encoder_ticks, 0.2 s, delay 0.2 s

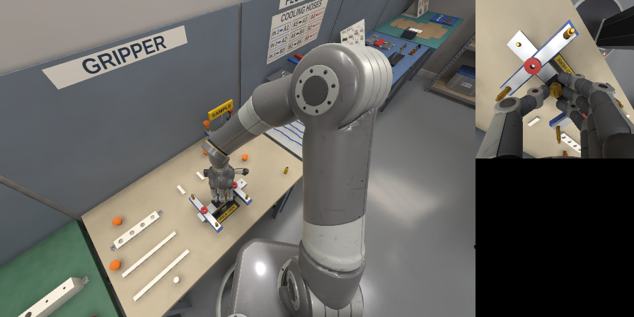R joints -14 29 32 124 -34 41 -137, 366 290 989, -5 -1 -100, -98 -17 5, 20, tips 0 -20 175, 30 14 176, 0 23 178, -30 14 176. Torso joints 865. Base. Camera 13 169 1725, 59 10 -80, 17 -99 0
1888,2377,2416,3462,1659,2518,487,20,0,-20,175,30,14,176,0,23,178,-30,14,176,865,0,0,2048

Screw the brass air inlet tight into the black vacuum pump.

1790,2335,2286,3489,1816,2450,983,5,0,-11,171,30,14,176,0,13,175,-30,13,176,865,0,0,2048
